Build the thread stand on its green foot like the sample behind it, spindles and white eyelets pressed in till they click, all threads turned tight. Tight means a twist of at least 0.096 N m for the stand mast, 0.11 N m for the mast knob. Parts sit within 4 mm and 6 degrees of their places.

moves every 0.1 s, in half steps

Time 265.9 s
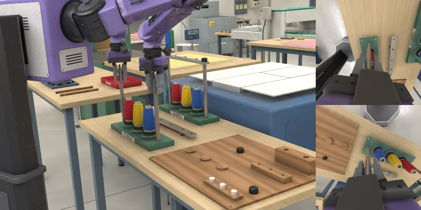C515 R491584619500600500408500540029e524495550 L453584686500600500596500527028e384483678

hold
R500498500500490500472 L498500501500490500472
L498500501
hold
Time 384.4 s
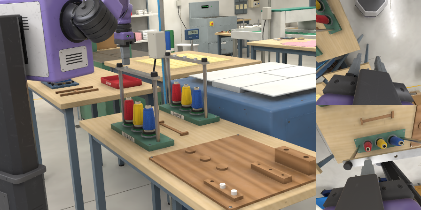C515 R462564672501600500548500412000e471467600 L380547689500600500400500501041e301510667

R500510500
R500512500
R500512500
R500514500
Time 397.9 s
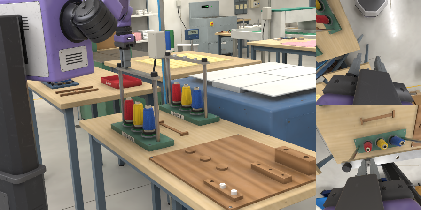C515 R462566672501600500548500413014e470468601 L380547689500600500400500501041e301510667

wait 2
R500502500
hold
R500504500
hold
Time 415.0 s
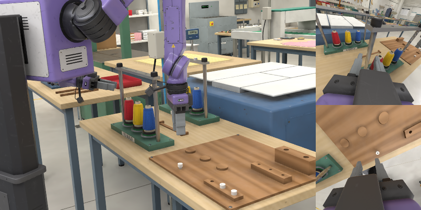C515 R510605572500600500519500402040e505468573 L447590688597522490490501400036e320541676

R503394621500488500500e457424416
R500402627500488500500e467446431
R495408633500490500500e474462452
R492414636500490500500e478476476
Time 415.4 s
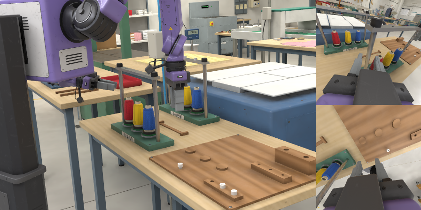C515 R510590591501600500525500403040e499458563 L447589688597522491490501400036e320541676

R486418638500490500500e480484498
R480424640501490502500
R473426641501488502500
R466432641501490502500
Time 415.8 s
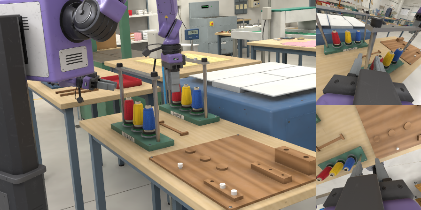C515 R507579611500600500530500404040e496456563 L447590688597522491490501400036e320541676

R458436642501490502500
R453440642501490502500
R444442641500490500500
R437446639500490500500e472512567
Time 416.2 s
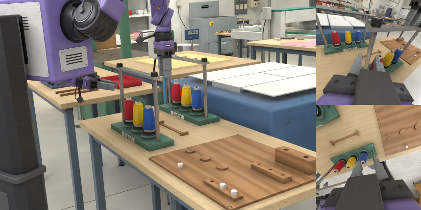C515 R501570632500600500534499406040e492456571 L447590688597522491490501400036e320541676

R429450635500490500500
R422454633501488502500
R417456629501488502500
R411460629501488502500
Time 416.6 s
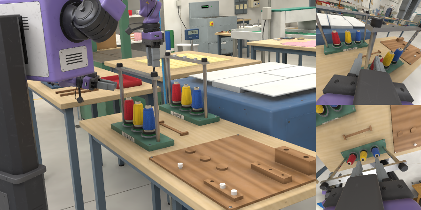C515 R489563651500600499540499408040e487459582 L447590688597522491490501400036e320541676

R405464624501488502500
R398468622503488500500e447538577
R394474617503488500500e445544575
R389480614503488500500e441550576
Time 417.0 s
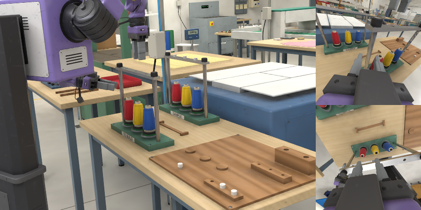C515 R475558669500600500545500411040e479464594 L447590688597522491490501400036e320541676

R385488606500486500500e437558577
R385498599500484500500e441568574
R399512582500482500500e459572564
R423524560501482502500e478566549
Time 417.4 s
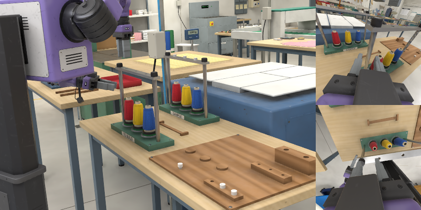C515 R458558684501600499552499415040e470473605 L447590688597522491490501400036e320541676

R452522536e493548529
R478516518
R492506506503496500500
hold
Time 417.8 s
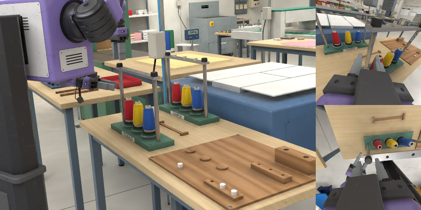C515 R454560687500600500556500417040e469479609 L447590688597522491490501400036e320541676

hold
hold
hold
hold
hold
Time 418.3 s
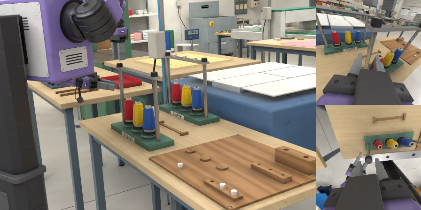C515 R454560687500600500556500417040e469479609 L447590688597522491490501400036e320541676

R502514499 L523502497
R500528500e509516508 L545504495499498498500
R500540500e516526510 L568508491
R502544499 L576512489
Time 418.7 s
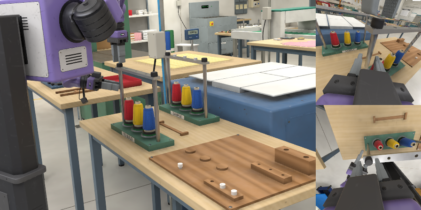C515 R454564687500600500556500417040e470480609 L453590687597521491491500400036e323544677

R503532500 L568514491498500501500
L551516492
L529514494
L513508497
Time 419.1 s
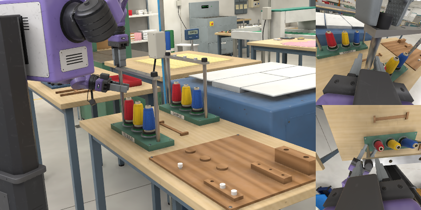C515 R454567687500600500556500417040e471483610 L461592686597522491490500400036e331547678

hold
hold
hold
L500500500500500500464
L500500500
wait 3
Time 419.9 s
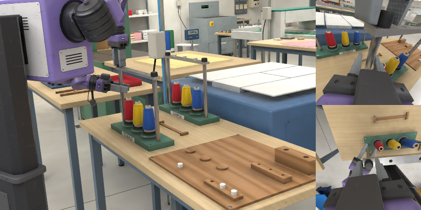C515 R454567687500600500556500417040e471483610 L461593686597522491490500400036e332548678

hold
hold
hold
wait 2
R500500500500500500460
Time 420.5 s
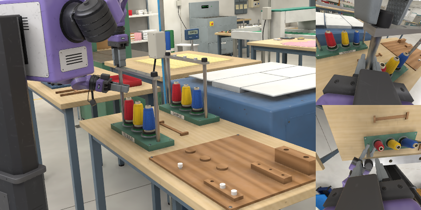C515 R454567687500600500556500417040e471483610 L461593686597522491490500400020e332548678

hold
hold
hold
R500500500500476500500
R500500500500432500500
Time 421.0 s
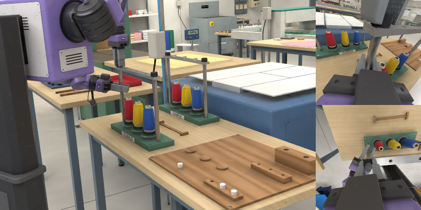C515 R454567687500600500557500418025e471483610 L461593686597522491491500400020e332548678

R500500500500388500500
R500500500498356501500e537528501
R500500500500344500500
R500500500500340500500e542538502
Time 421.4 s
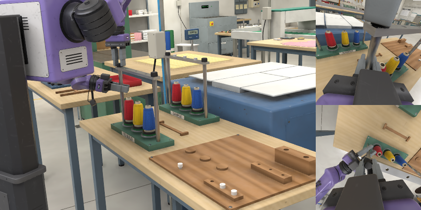C515 R454567687500600500593500464025e475486610 L461593686597522491491500400020e332548678

R500500500500338500500
R500500500500338500500
R501500502498338501500
R501500502498338501500e530542499
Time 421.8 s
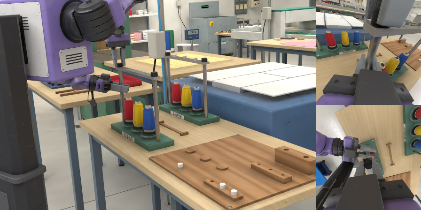C515 R454567687500600500590500544024e480491610 L461593686597522491491500400020e332548678

R503500500500338500500
R503500500500338500500
R503500500500340500500e524538498
R501500502498340501500
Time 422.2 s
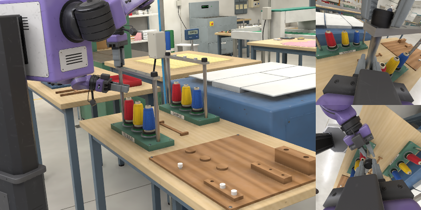C515 R454567687500600500529500596024e484496610 L461593686597522491491500400020e332548678

R501500502498340501500e517542499
R501500502498340501500
R501500502500338500500e514544501
R501500502500338500500
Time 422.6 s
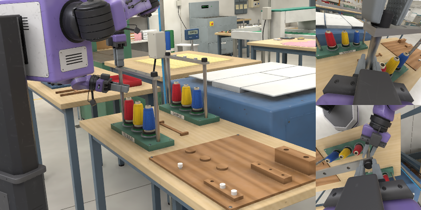C515 R454567687500600500450500587024e487502610 L461593686597522491491500400020e332548678

R503500503500338500500
R503498503500340500500e507540499
R503498503500340500500
R503498503500340500500
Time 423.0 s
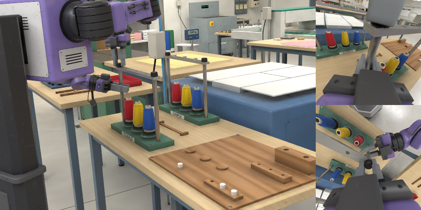C515 R454567687500600500403500523024e488508610 L461593686597522491491500400020e332548678

R503498503500364500500e501534502
R503498503500406500500
hold
hold
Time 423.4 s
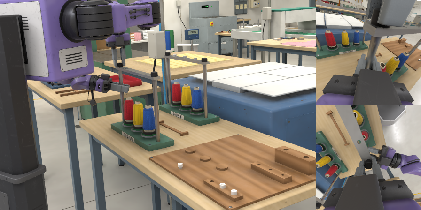C515 R454567687500600500406499465024e488512610 L461593686597522491491500400020e332548678

hold
hold
hold
R500500503502502499513
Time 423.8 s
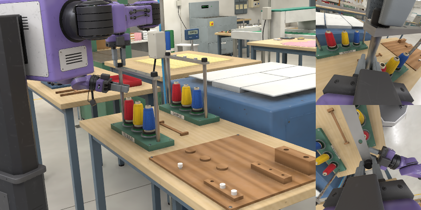C515 R454567687500600499408499462024e488512610 L461593686597522491491500400020e332548678

hold
R498500501
hold
R500500500500524500500
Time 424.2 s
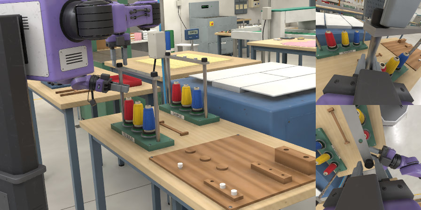C515 R454567687500600500407500463037e488512610 L461593686597522491491500400020e332548678

R500500500500566500500
R500500500500610500500e497474503
R500500500500638500500
R500500500500652500500
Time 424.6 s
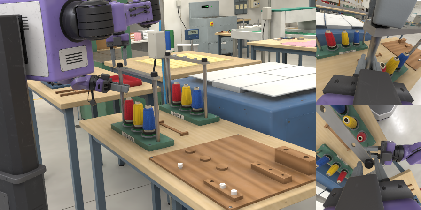C515 R454567687500600500400500503037e488509610 L461593686597522491491500400020e332548678

R500500500500656500500e494466499
R500500500500658500500
R500500500500660500500
R502498499500660500500e490462500
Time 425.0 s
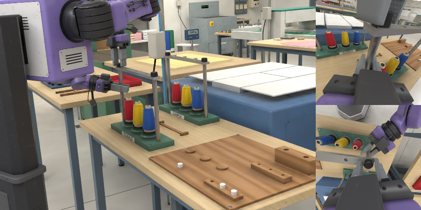C515 R454567687500600500432500573037e487504610 L461593686597522491491500400020e332548678

R502500499500660500500
R502500499500660500500
R500500500500658500500e483464501
R500500500500658500500
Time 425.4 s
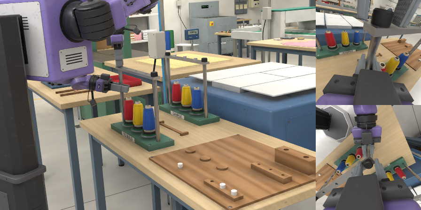C515 R454567687500600500507500600037e485498610 L461593686597522491491500400020e332548678

R500500500500658500500
R501500502500660500500e477466501
R500500500500660500500
R500500500500660500500
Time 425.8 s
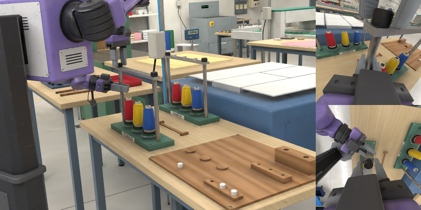C515 R454567687500600500577500564037e482492610 L461593686597522491491500400020e332548678

R502500499500660500500
R500500500500658500500e469466500
R503500500500658500500
R500500500500658500500
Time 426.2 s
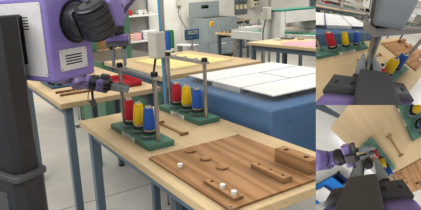C515 R454567687500600500599500489037e477487610 L461593686597522491491500400020e332548678

R503500500500660500500e464472501
R500500500500660500500
R500500500500660500500e469480500
R500498500500658500500e477486501
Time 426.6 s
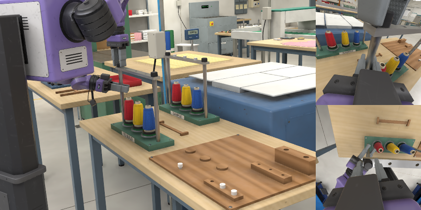C515 R454567687500600500560500420037e472483610 L461593686597522491491500400020e332548678

R500500500500658500500e487494500
R502500499500634500500
R503500500500592500500
hold
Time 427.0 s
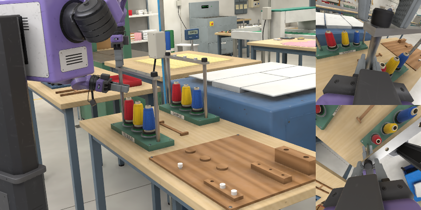C515 R454567687500600500493500400037e470482610 L461593686597522491491500400020e332548678

hold
R500500500500506500463
hold
hold
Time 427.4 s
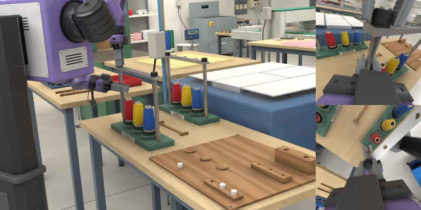C515 R454567687500600500484500401025e469481610 L461593686597522491491500400020e332548678

hold
R499500498500476500500
R499500498500432500500e524512501
R499500498500390500500
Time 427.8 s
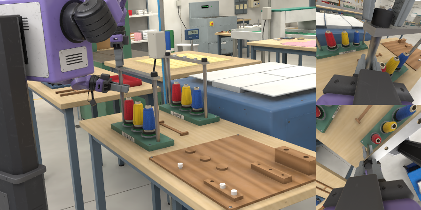C515 R454567687500600500500500400025e470482610 L461593686597522491491500400020e331548678

R500500500500360500500
R499500498498346501500e541530500
R499500498498340501500
R499500498498338501500
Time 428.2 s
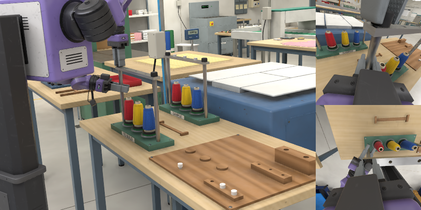C515 R454567687500600500568500427025e475485610 L461593686597522491491500400020e332548678

R499500498498338501500e537536498
R500500497498338501500
R500500497498338501500
R500500497498338501500e533542499
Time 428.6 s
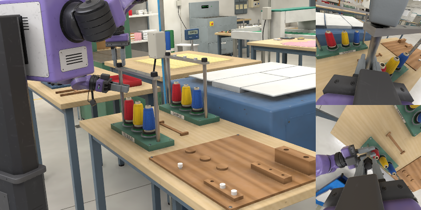C515 R454567687500600500600500499025e480490610 L461593686597522491491500400020e332548678

R500500497498338501500
R502498499498338501500
R503498497498338501500e526544500
R503498497500338500500
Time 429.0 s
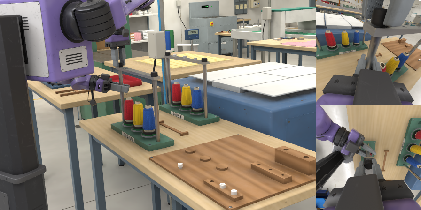C515 R454567687500600500569500572025e484496610 L461593686597522491491500400020e332548678

R503498497500338500500
R503498497498338501500e517540499
R504498499500338500500
R504498499500338500500e513544503
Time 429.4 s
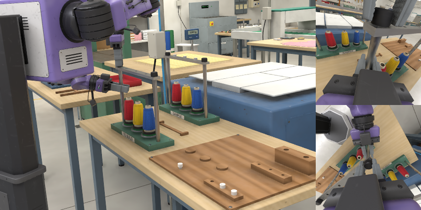C515 R454567687500600501494499600025e487502610 L461593686597522491491500400020e332548678

R503498500500340500500
R503498500500340500500e508544501
R504498502500340500500
R504498502500340500500e503540503
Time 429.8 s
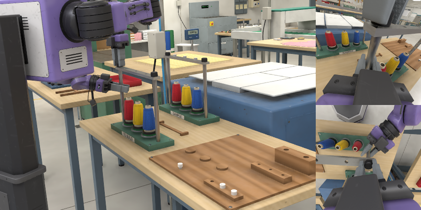C515 R454567686500600500423500564025e488508610 L461593686597522491491500400020e332548678

R504498502500340500500
R504498502500340500500e500538500
R503498503502340499500
R503498503502340499500e499540498
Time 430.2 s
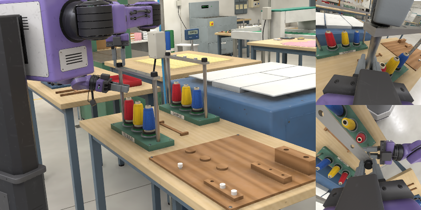C515 R454567686500600500401500488025e489513610 L461593686597522491491500400020e332548678

R503498503502340499500
R501498502500364500500
R501498502500408500500
R500498503502450499500
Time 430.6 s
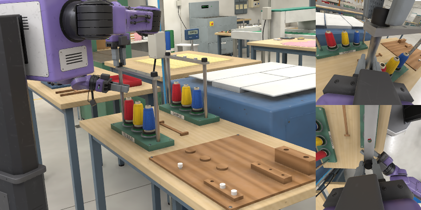C515 R454567686500600499429499430025e488517610 L461593686597522491491500400020e332548678

hold
hold
hold
hold
hold
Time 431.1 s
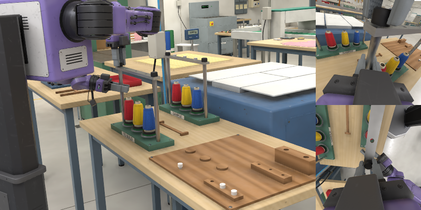C515 R454567686500600500433500426025e488518610 L461593686597522491491500400020e332548678

R500498503500502500512
hold
hold
R500500500
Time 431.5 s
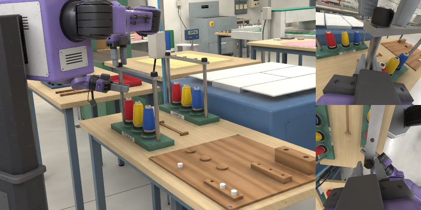C515 R454567687500600499433499426037e488517610 L461593686597522491491500400020e332548678

R500500500502524499500e503502497
R502500499502566499500
R500500500500610500500e506482495
R500500500500638500500
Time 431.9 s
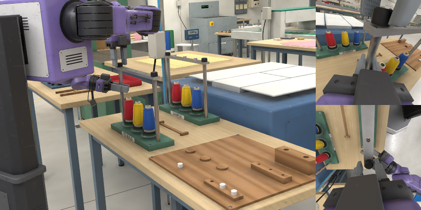C515 R454567687500600500417500444037e488517610 L461593686597522491491500400020e332548678

R500500500500652500500e503470500
R500500500500656500500
R500500500500658500500
R500500500500658500500e500464497
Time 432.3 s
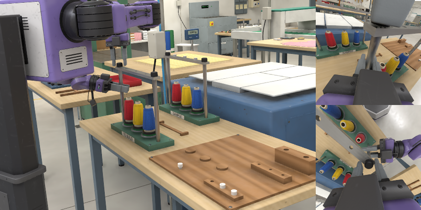C515 R454567687500600500402500517037e489512610 L461593686597522491491500400020e332548678

R500500500500658500500
R500500500500658500500e496470501
R500500500500658500500
R500500500500660500500
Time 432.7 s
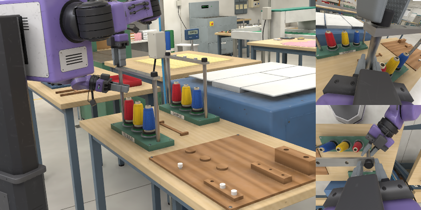C515 R454567687500600500444500583037e488506610 L461593686597522491491500400020e332548678

R502500499500660500500e492460499
R502500499500660500500
R502500499500658500500e487462500
R500500500500658500500
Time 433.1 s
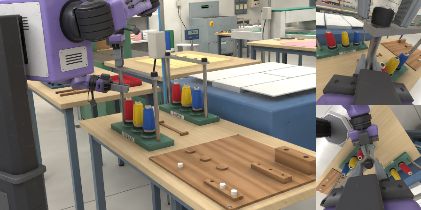C515 R454567687500600500522499598037e487500610 L461593686597522491491500400020e332548678

R500500500500658500500e483466501
R500500500500658500500
R500500500500660500500
R503500500500660500500e477464501
